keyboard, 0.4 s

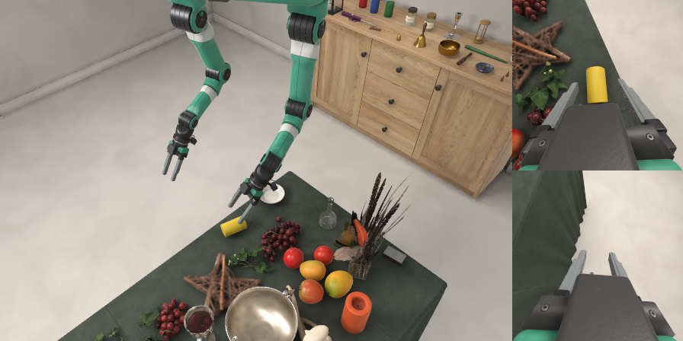R -409 1203 1126, -40 80 -45, -75 -1 66, 43. L -129 1210 929, -56 78 -28, -45 0 90, 76. Base. Camera 1306, -3 73 69, 100 4 0

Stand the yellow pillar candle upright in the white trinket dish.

L> a1 f24 s5 e1
